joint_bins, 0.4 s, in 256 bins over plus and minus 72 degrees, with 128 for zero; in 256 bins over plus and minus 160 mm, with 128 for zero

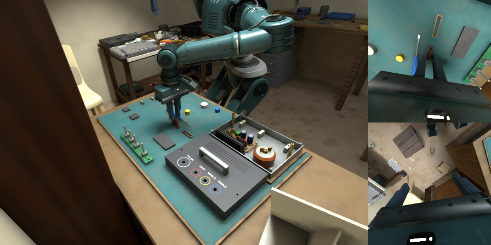R joints 139 52 -109 114 -55 97 -121, 357 -215 307, 0 0 -100, 0 100 0, 110. L joints 97 79 -106 103 -91 81 138, 407 432 62, 1 0 -100, 91 42 1, 17. Torso joints 358. Base. Camera 501 1058 477, -16 -80 -58, -97 24 -6

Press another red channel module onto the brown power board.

128 128 128 128 128 128 128 255 125 127 127 127 127 124 129 40 128 128 128 128
